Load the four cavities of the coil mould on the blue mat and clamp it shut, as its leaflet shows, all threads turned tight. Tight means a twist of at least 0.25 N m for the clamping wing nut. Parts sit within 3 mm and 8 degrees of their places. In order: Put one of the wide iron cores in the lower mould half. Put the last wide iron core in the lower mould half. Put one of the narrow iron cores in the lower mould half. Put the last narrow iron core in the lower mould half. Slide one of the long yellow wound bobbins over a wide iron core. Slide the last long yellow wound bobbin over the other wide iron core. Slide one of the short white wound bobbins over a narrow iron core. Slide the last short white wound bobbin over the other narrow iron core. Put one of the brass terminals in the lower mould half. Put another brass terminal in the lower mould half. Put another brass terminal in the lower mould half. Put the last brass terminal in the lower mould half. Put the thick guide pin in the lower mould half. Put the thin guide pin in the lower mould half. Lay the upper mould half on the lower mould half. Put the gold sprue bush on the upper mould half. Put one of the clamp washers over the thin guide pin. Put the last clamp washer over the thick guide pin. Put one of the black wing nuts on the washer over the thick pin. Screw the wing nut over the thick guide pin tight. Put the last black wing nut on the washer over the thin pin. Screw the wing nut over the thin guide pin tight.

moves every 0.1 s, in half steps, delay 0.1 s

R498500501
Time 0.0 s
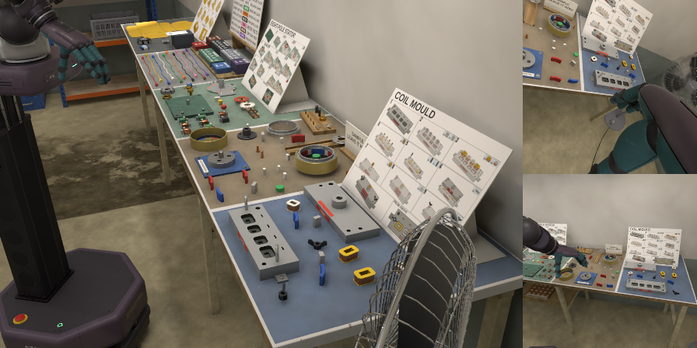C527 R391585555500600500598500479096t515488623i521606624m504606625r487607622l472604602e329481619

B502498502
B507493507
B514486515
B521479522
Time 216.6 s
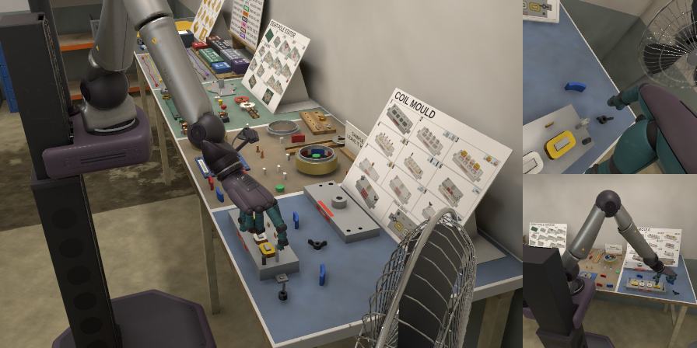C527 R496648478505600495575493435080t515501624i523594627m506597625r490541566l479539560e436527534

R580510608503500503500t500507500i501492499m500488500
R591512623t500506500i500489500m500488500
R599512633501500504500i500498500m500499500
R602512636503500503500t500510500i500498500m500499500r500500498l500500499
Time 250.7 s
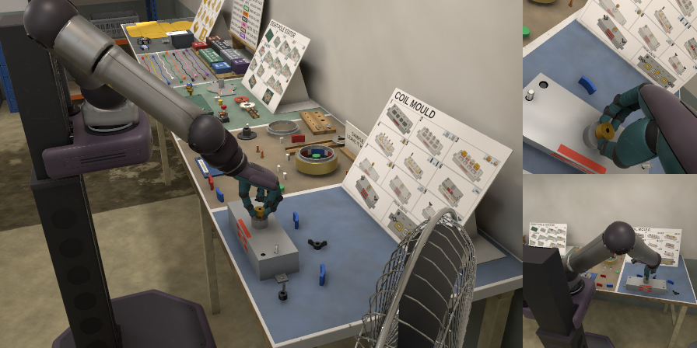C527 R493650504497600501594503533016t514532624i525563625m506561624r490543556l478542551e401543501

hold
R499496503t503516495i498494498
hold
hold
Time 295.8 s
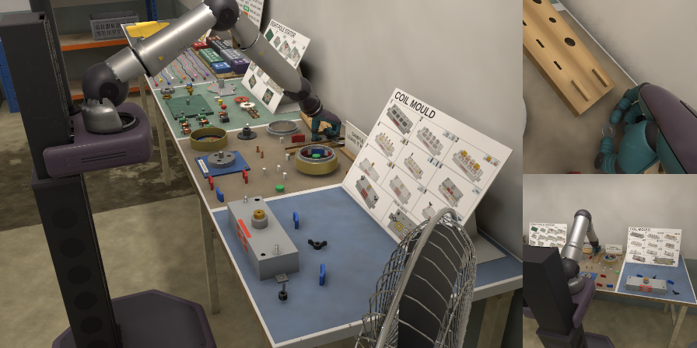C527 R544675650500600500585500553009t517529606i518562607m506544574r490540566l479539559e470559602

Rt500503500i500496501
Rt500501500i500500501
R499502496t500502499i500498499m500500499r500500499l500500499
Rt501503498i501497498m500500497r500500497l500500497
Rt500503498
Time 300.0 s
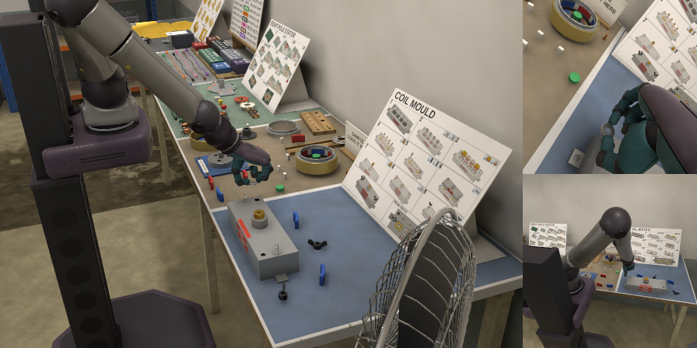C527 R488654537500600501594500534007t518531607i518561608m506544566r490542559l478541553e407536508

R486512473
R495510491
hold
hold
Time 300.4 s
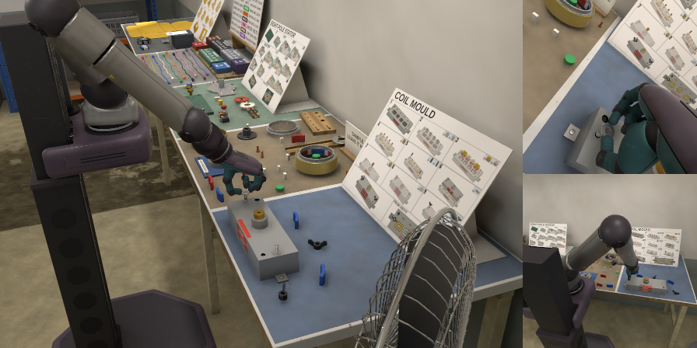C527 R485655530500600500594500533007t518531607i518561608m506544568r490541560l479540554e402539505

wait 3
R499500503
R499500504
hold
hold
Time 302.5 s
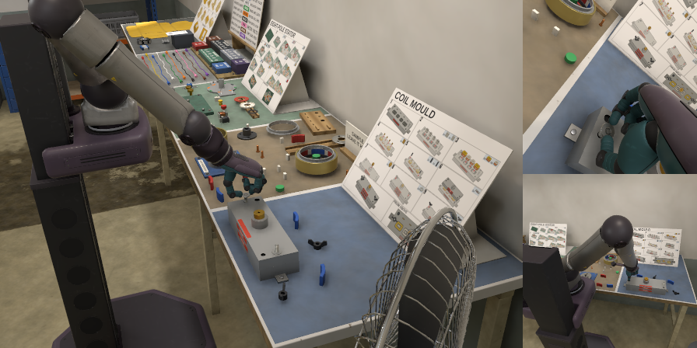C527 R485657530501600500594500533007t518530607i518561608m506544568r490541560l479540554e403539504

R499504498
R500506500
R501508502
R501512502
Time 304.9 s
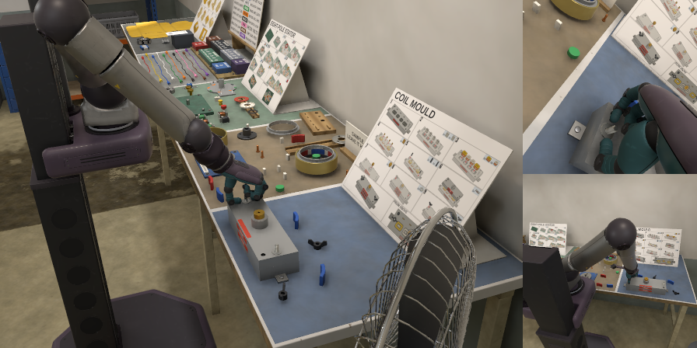C527 R485662530501600500594500533015t517525607i518567608m506544567r490541560l479540555e406542502

Rt499497499i499501500r500499503l500499503
R499496503t500499499m500500502r500500502
R499492503t500502499m500500501
R499482503t501503500r500500501l500500501
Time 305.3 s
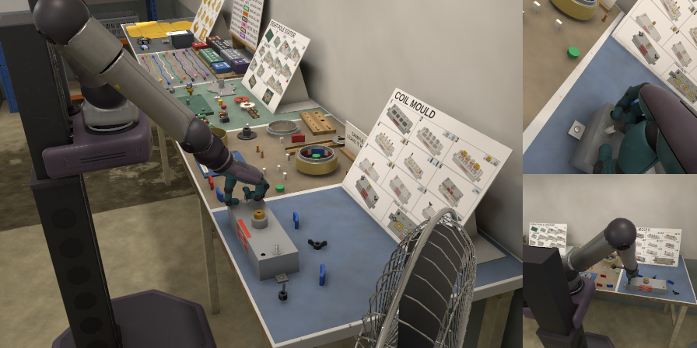C527 R485662530501600500594500533022t516520607i517571608m506544573r490540565l479539558e406542502

R498472501m500500501
R498452501t500502500
R498436501
R501434502
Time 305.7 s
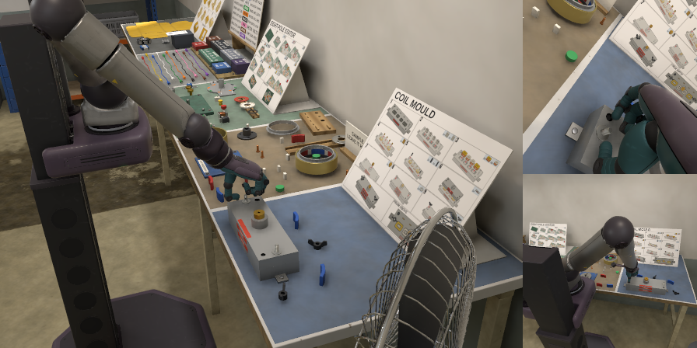C527 R485656530501600499594499533019t517523606i517570608m506544574r490540566l478539559e401538505

R499444503
R499466503
R498482501
hold
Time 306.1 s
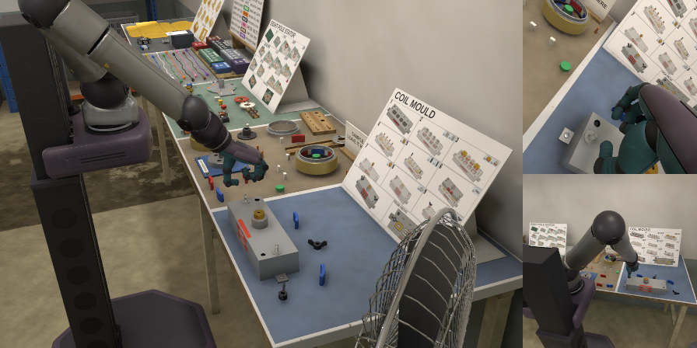C527 R485648530501600499594500533018t517524606i517570608m506544574r490540566l478539559e397535508

hold
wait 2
Rt500499503i499502504
Rt501492511i498511513
Rt502479517i498525516
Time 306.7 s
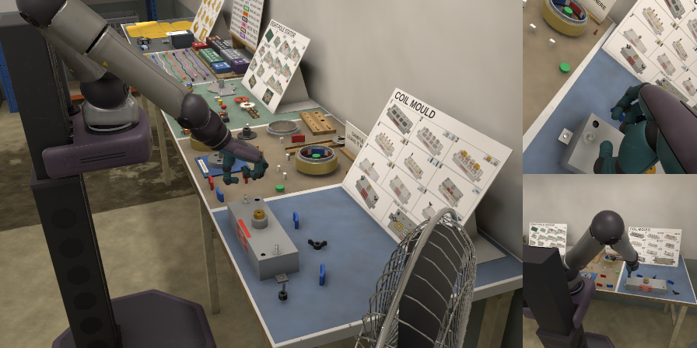C527 R485647530501600500594500533020t517523608i516572611m506544574r490540566l478539559e397535508

Rt501470513i500527511
Rt501473506i501521503
Rt498485500i501510499
Rt497494499i500504499
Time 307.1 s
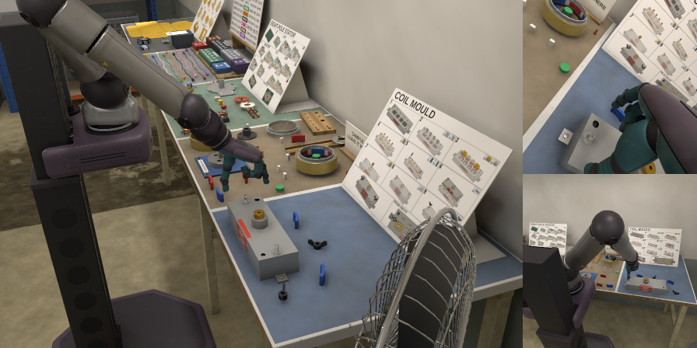C527 R485647530501600500594500533068t518491624i515603624m506544574r490540566l478539559e397535508

hold
hold
hold
R502492499t500511501i500483502
R507488495500498500500
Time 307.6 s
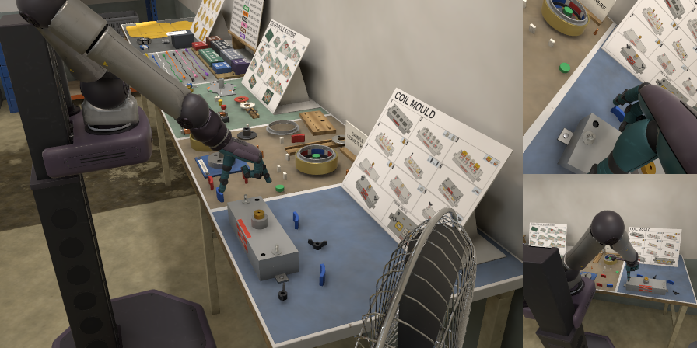C527 R485647530501600500594500533067t515491624i515601625m506544574r490540566l478539559e397535508

R524486483500492500500t500514501i500486501
R543490470500484500500t500512500i500490500
R571496450500474500500t500512500i500489500
R595498431500464500500t500512500i500490500
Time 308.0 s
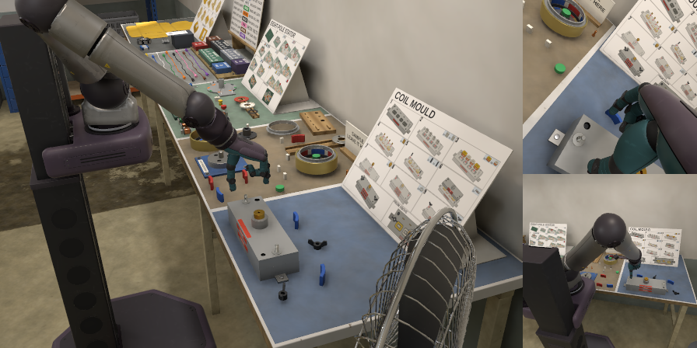C527 R491645526501600500592500540040t516508625i515582626m506544574r490540566l478539559e398539504

R613500418500458500500t500511500i500489500
R622500411501454502500t500510500i500489500
R622500411501454502500t500509500i500494500
R618500414500456500500t500499500i500497500
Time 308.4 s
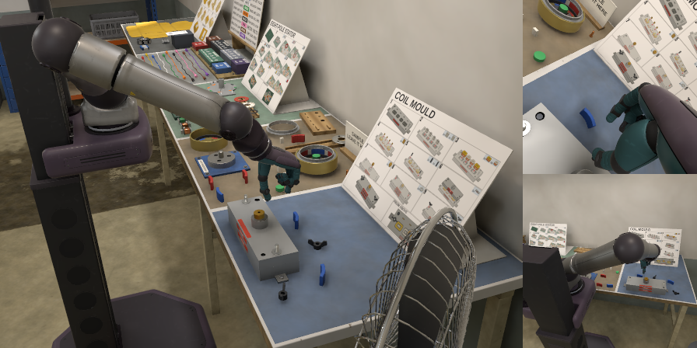C527 R510646512500600500579500561022t515520625i515570626m507544574r490540566l478539559e410558493

R602502428500462500500t500503499i500493498m500500498r500500499l501501499
R580508443500470500500t500504500i500498500m499500500r499500500l501500500
R551520463500480500500t500504499i500497499
R528534478t500506499i501495499m500500498r500501498l500500498
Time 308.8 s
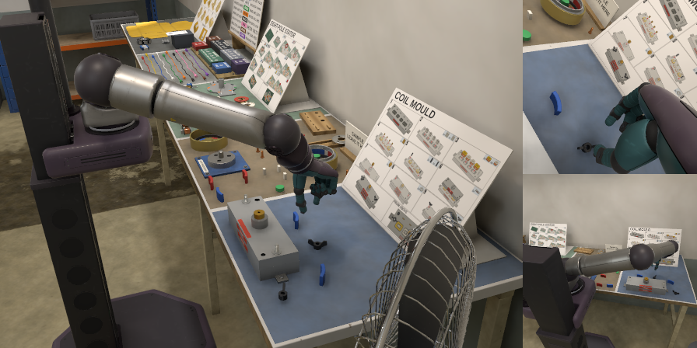C527 R524647501499600501566500575017t515524624i515567625m506543574r490540566l479539559e425571491

R511550490t500501500i500499500m500500501r501500500l500501500
R503560497t500504500i500497500m500500499r500500499l500501499
R500564500t499499501i499505501m500500502r500500502l500500502
R498558501r500500501
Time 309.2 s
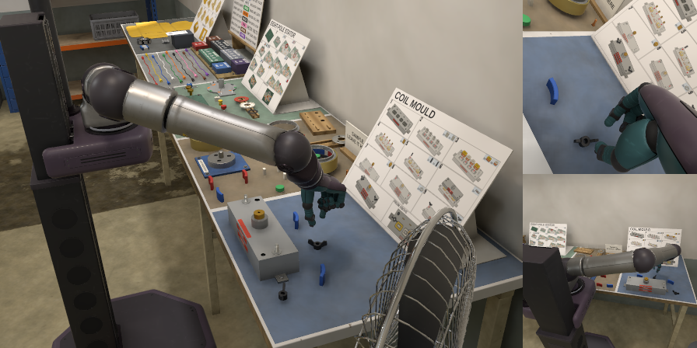C527 R526656500499600501565500576012t515527624i516565625m506543573r490540565l479540558e429577491

R498544501
R498530501
hold
R498506501
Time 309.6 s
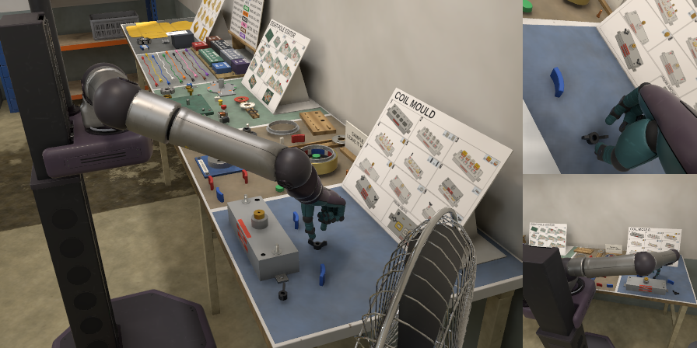C527 R526662499499600501565500576016t515525625i515568625m506543574r490540566l478539560e429580491

hold
hold
hold
R498504501500498500500e499512498
R498512501
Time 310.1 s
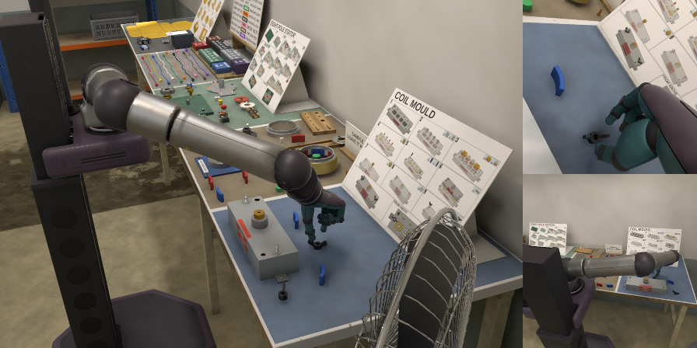C527 R526663499500600501565500576016t515525625i515568625m506543574r490540566l478539560e430581491

R496528501499498498500
R496538501499496498500
R496538501
R498530501
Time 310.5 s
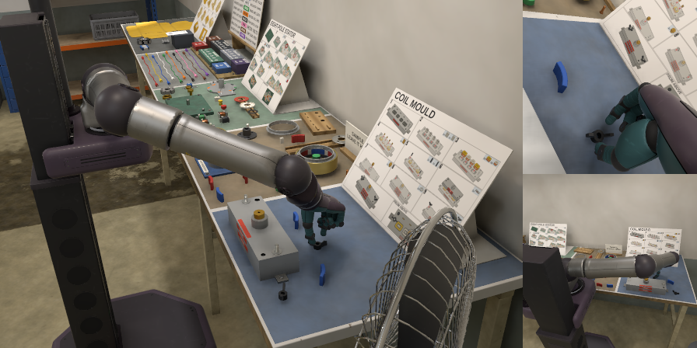C527 R526666499500600500564500577016t515525625i515568625m506543574r490540566l478539560e430584490

hold
R498506501
hold
hold
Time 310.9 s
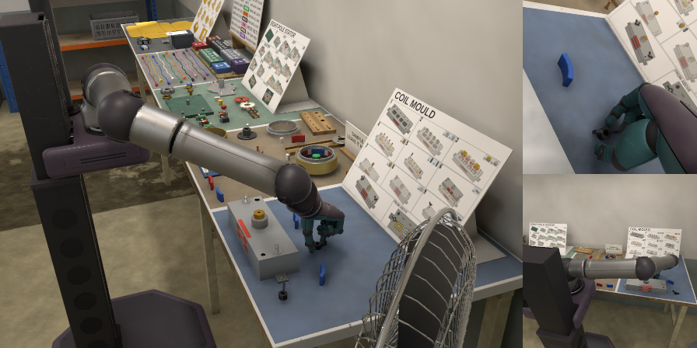C527 R526670499500600500563500578016t515525625i515568625m506543574r490540566l478539560e430587490

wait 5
Rt500506500i500495500
hold
Rt500506500i500495500
Rt500505500i500494500
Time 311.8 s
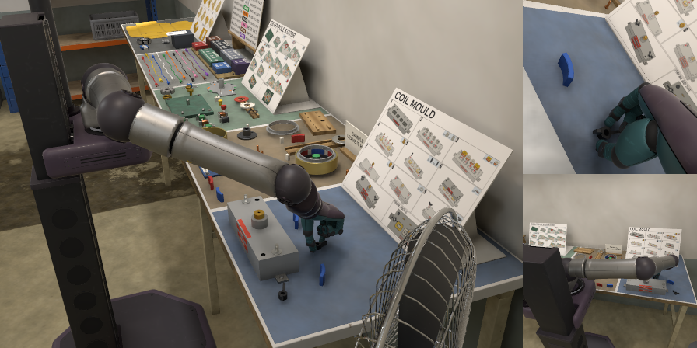C527 R526670499500600500563500578008t515531625i515564626m506543574r490540566l478539560e430587490

Rt500505500i500494500
Rt500505500i500494500
Rt501504498i501495498
Rt501511496i502489496m500500497r500500498l500500498
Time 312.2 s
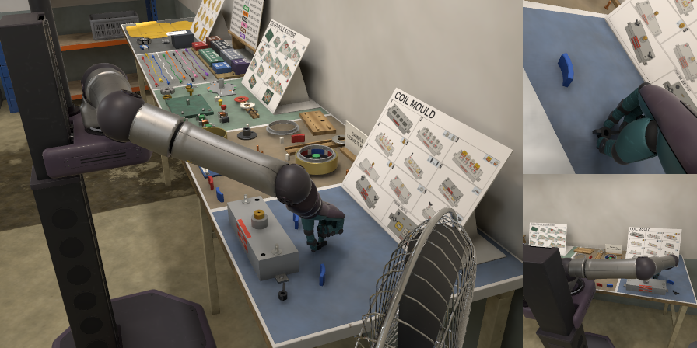C527 R526670499500600500563499578004t515533625i515561626m506543574r490540566l478539560e430587490

Rt502517493i503484493r500500497l501500497
Rt502518494i503484494m500500497
R496492501i503483494m500500497r500500497l501501497
R496484501m500500497r500500497
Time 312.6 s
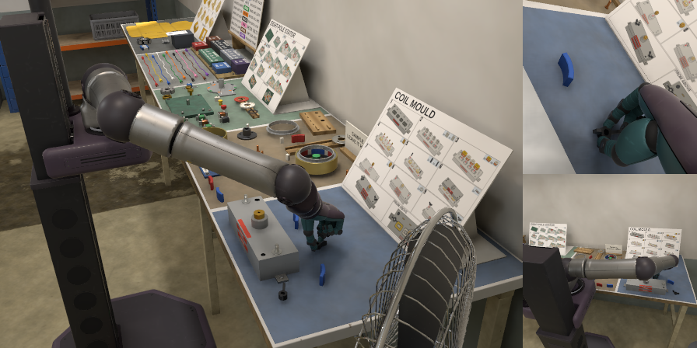C527 R526670499500600500563500578003t515534624i516560625m506544571r490540563l479539557e430587490

R498466501m500500497r500500497l500500498
R498444501m500500497r500500497l500500498
R495422504
R487408511500504500500m500500497r500501497l500501498
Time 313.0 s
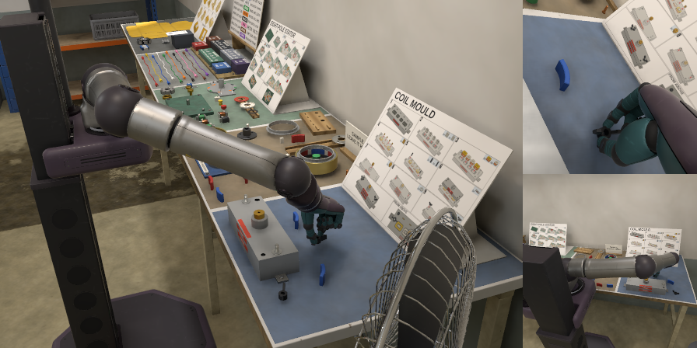C527 R526663499500600500563500578003t515534624i517560626m506544567r490540559l479540554e429582490

R469410521500510500500
R447424537500520500500m500500497l500501498e429420497
R420448557499528498500r499501499e404414499
R397470576501538497500e388406507
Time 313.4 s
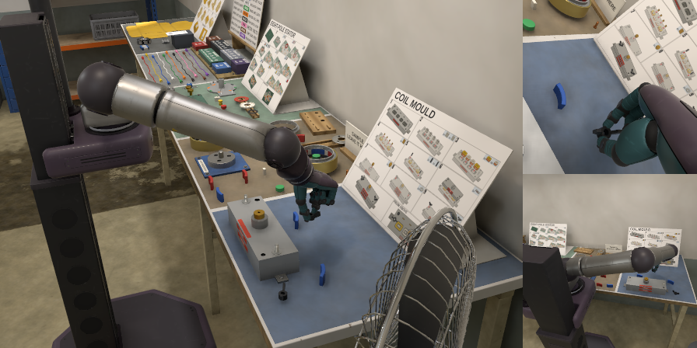C527 R521651503500600500568500573003t515534624i517560626m506544564r490541557l478541552e423573490

R380486588501544497500m500501499r499501499l500501499
R372496593503548497500
R373498593504546499500
R378500589504544499500r500501499
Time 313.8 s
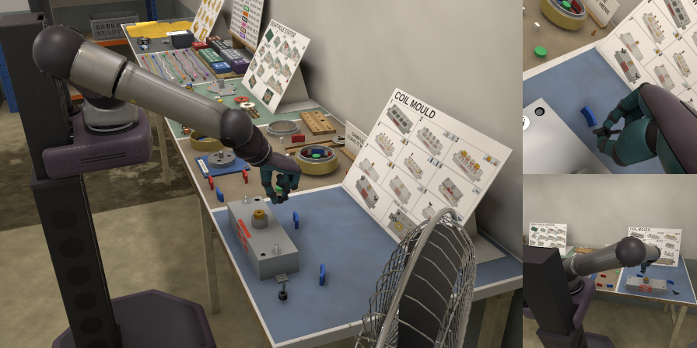C527 R503649517502600500584498555004t515534624i517560626m506545563r490542556l478542551e406556493

R397502576504538499500
R419506560502530499500
R446510540502520499500
R470512523
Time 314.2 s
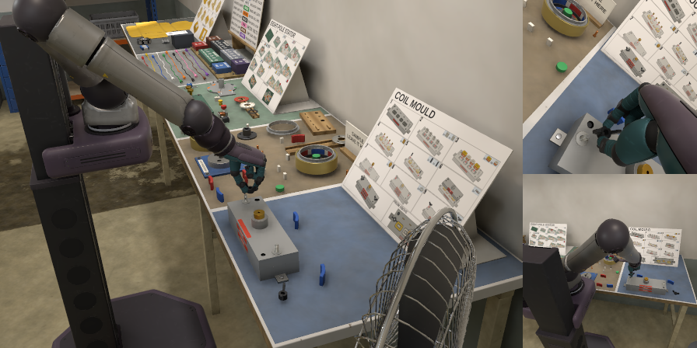C527 R486649529503600501593497536004t515534624i517560626m506545563r490543556l478542551e396540503

R487510511
hold
hold
hold
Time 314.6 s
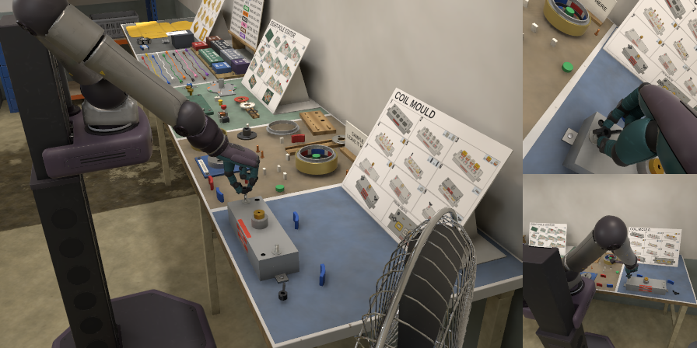C527 R484651531503600501594496533004t515534624i517560626m506545563r490543556l478542551e396538505

R500500500
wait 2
Rt503517494
hold
R501500502
hold
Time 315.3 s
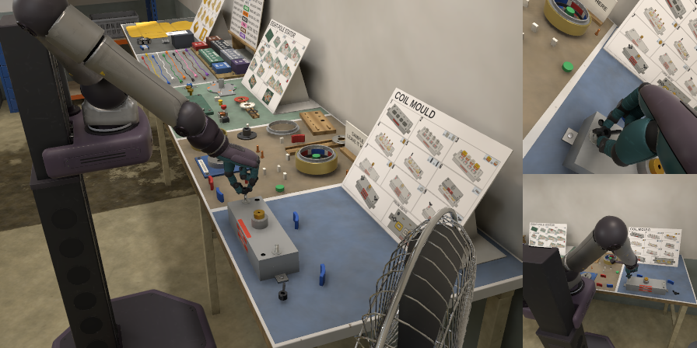C527 R484651531503600501594496533003t516534624i517560626m506545563r490543556l478542551e396538505

hold
R500500500
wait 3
R498500501499500498500
R498502501499500496500
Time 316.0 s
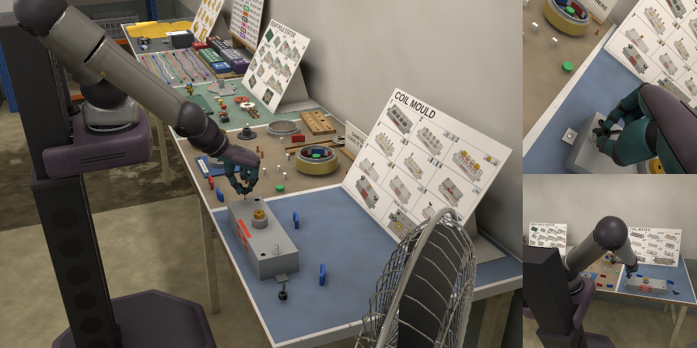C527 R484651531503600501594496533003t516534624i517560626m506545563r490543556l478542551e396538505

R497502499498500494500
R497504499
R498508501
R500510500
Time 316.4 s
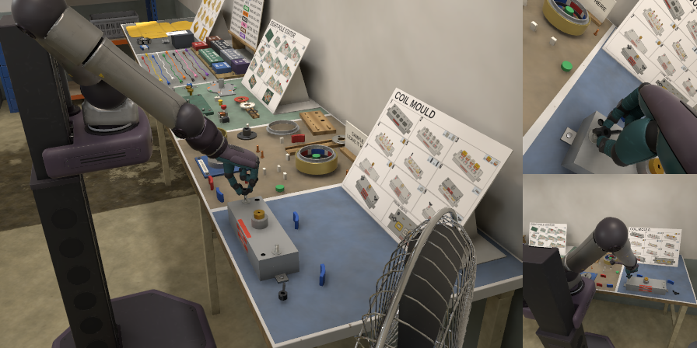C527 R484651530506600500594494533003t516534624i517560626m506545563r490543556l478542551e395539504

R501512502
R500514500
R498514501
R498512501
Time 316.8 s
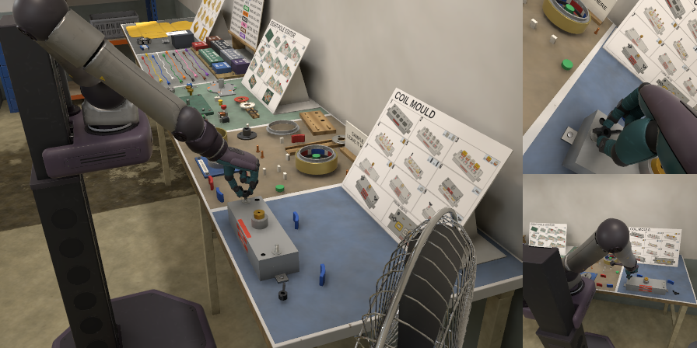C527 R484654530506600500594494533003t516534624i517560626m506545563r490543556l478542551e397541503

R498510501
hold
hold
hold
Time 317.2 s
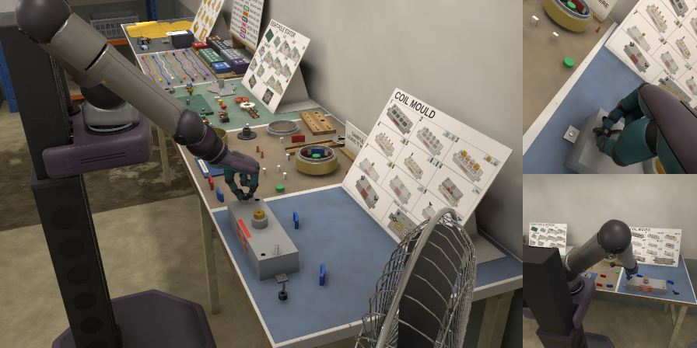C527 R484655530506600500594494533003t516534624i516560626m506545563r490543556l478542551e398541503

hold
Rt501508498i501491497
Rt500499500i500499500
Rt500498500i500502500
Rt500496500i500504500
Rt500489500i500510499m500500502r500499502l500499501
Rt499485500i499516498m500500504r500498506l501497503
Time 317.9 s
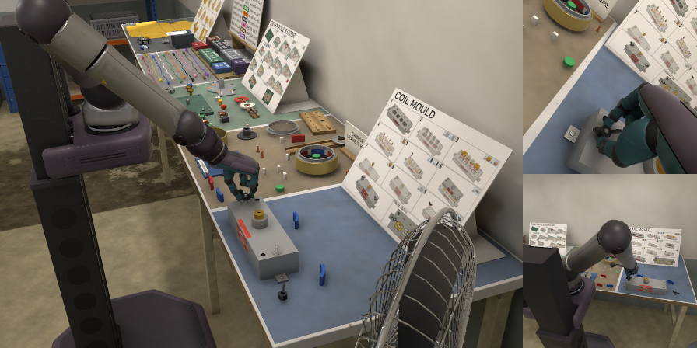C527 R484655530506600500594494533007t516532624i516564626m506545563r490543556l478542551e397541503

Ri499511499m500500506r500499504l500498504
Ri499505500m500500506r500499503l501499506
Rm500500506r500499505
Rm500499505l501499504
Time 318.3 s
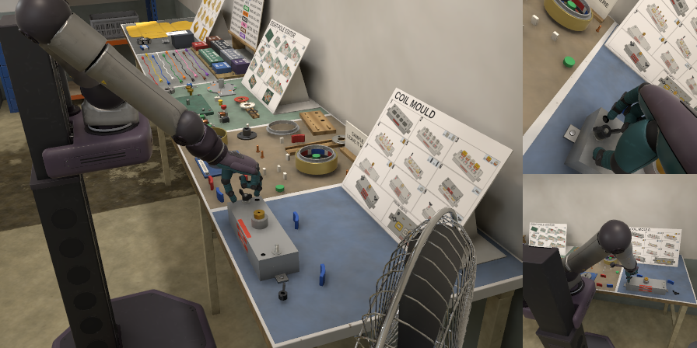C527 R484655530506600500594494533028t515518624i515577625m506545569r490541560l478540555e397541503

R498498501499500503500r500500504l500500502
R494494500499500504500
R491492499498500507500l500500501
R489490500499500509500
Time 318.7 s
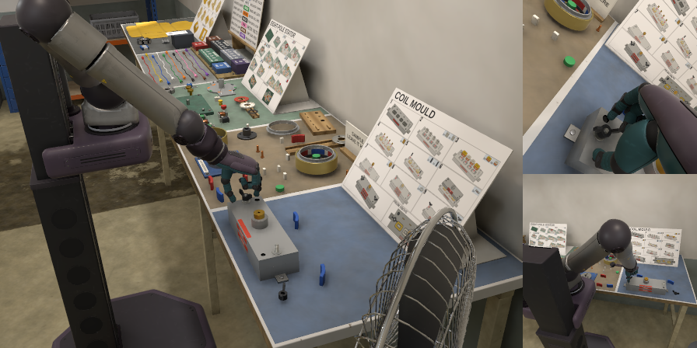C527 R484655530505600500594495533028t515517624i515577625m506544574r490540565l478539559e398541503

R491492499499498509500
R496494495
R499496490
R500498481
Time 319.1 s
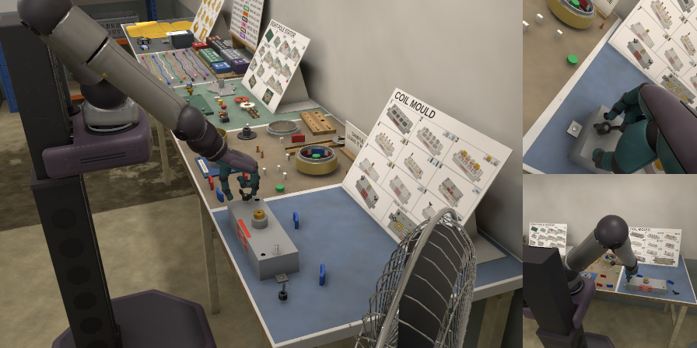C527 R482654529500600499594500534028t515517624i515577625m506544574r490540566l478539560e398538505

R494500477
R488500470
R476500474e478496503
R463500479e488476521
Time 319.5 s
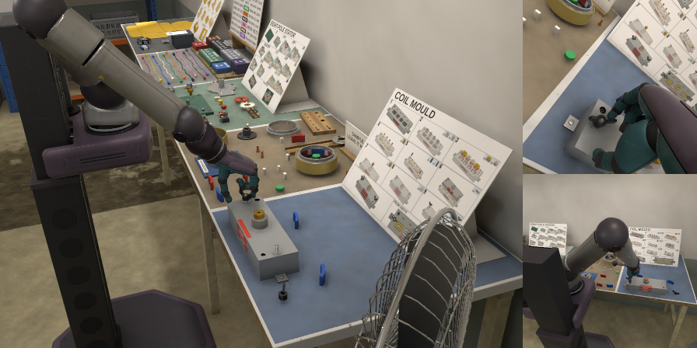C527 R481654526500600500594500534029t515517624i515579625m506544574r490540566l478539560e394540504

R457500492i500497500e497460535
R456500507500502500500i500495500e500458538
R462500524i500493500e503468533
R473500537i500491500
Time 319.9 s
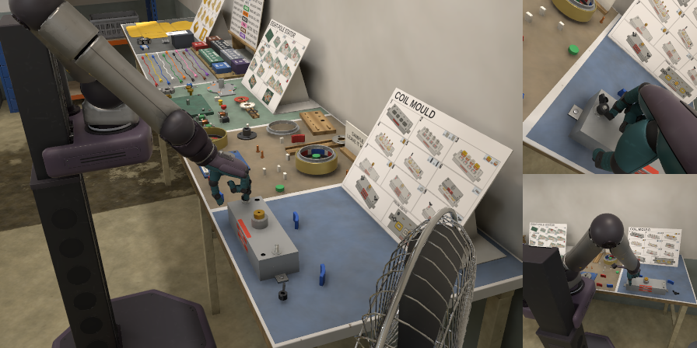C527 R475654524500600500594500534030t515517624i514582626m506544574r490540566l478539560e394534509

R489502546i502491500
R508502548i502492499
R525502540i502495499
R537500527i502499500
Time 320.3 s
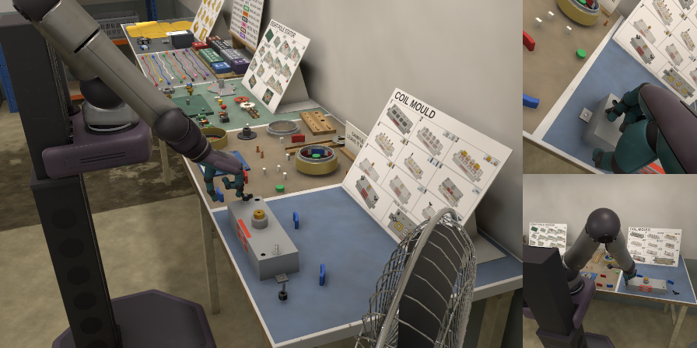C527 R474654530500600500594500533025t515517624i515570625m506543574r490540566l478539560e396533510

R542500506i501503501
R542500486i500506501
R532502470i500508501
R517502458i499510501
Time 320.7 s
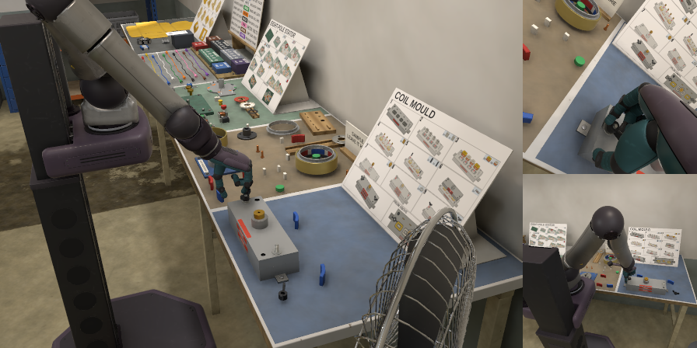C527 R480654532500600500594500534023t515517624i517568624m506544574r490540566l478539560e402533510

R499502454i498510501
R482502455i498508500
R466500469i498503500
R455500486i498499500
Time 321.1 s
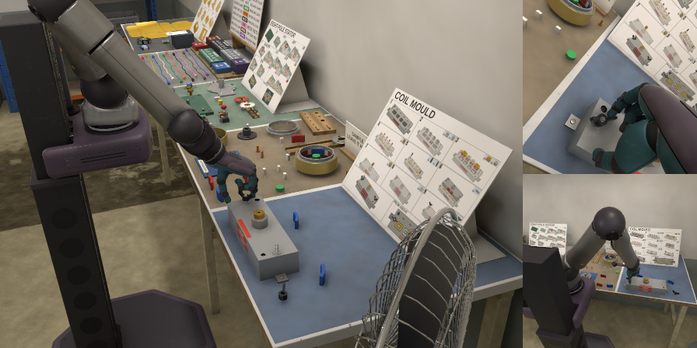C527 R481654526500600500594500534030t515517624i516581626m506544574r490540566l478539560e401534510

R454500508i498495500
R460500525i499492500
R475502538i501490500
R491502548i502489500
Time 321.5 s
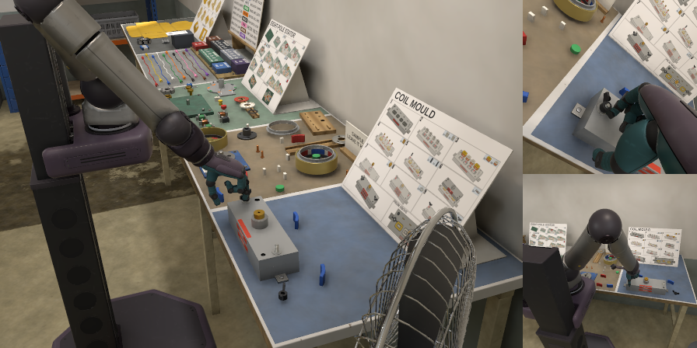C527 R474654525501600499595500533032t515517624i513584625m506544574r490540566l478539560e394533510

R508502554i502490499
R525502542i502494499
R537502527
R544502506i501502501
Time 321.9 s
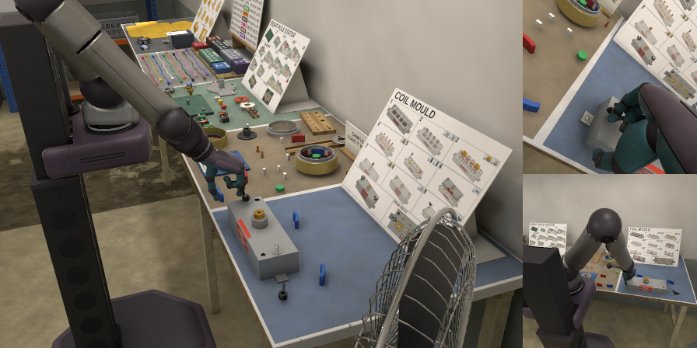C527 R475654532500600500594500533024t515517624i515570624m506543574r490540566l478539560e398533510

R542500486i501505501
R532500470i500508501
R515500459i499510501
R498502452i498509501
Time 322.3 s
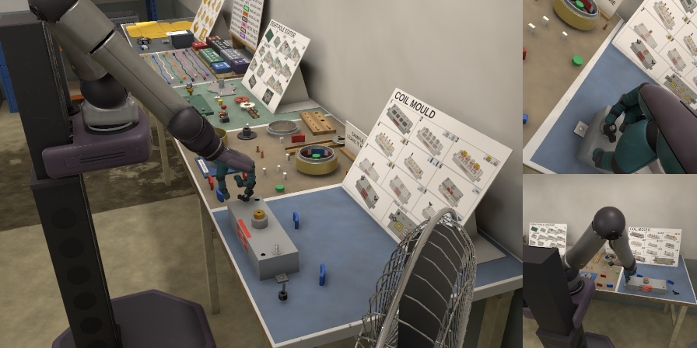C527 R481654530500600500594500534025t515517624i517572625m506544574r490540566l478539560e402534510

R480502456
R464502470
R456500488
R455500509i499495500
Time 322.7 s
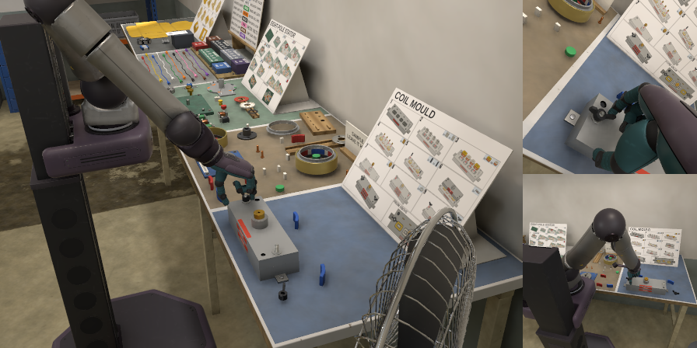C527 R479655524500600500594500534031t515517624i515583626m506544574r490540566l478539560e399534509

R462500526i499492500
R474500541i500490500
R485500541i502490500
Ri502491499
